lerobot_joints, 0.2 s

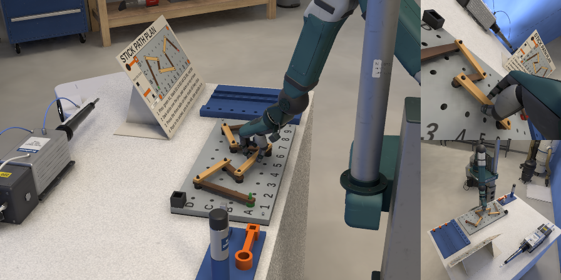R joints -61 40 121 -20 -12, 303 457 957, 13 -2 -99, 33 94 2, 5, tips 15 33 124, 16 61 126, 7 45 63. Torso joints 768. Base. Camera -1035 204 1774, 84 24 -49, 25 -97 -4
{"j1.pos": -61.1, "j2.pos": 40.5, "j3.pos": 120.6, "j4.pos": -20.0, "j5.pos": -11.8, "grip.pos": 5, "thumb_x.pos": 15.4, "thumb_y.pos": 32.9, "thumb_z.pos": 123.8, "index_x.pos": 16.0, "index_y.pos": 61.0, "index_z.pos": 125.6, "middle_x.pos": 6.8, "middle_y.pos": 44.6, "middle_z.pos": 63.1, "t1.pos": 768.5, "forward.pos": 0.0, "left.pos": 0.0, "turn_left.pos": 0.0}

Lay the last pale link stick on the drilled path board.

{"j1.pos": -61.2, "j2.pos": 41.1, "j3.pos": 120.5, "j4.pos": -20.5, "j5.pos": -11.7, "grip.pos": 0, "thumb_x.pos": 15.4, "thumb_y.pos": 33.3, "thumb_z.pos": 123.3, "index_x.pos": 16.0, "index_y.pos": 59.9, "index_z.pos": 125.1, "middle_x.pos": 6.7, "middle_y.pos": 44.2, "middle_z.pos": 63.3, "t1.pos": 768.5, "forward.pos": 0.0, "left.pos": 0.0, "turn_left.pos": 0.0}
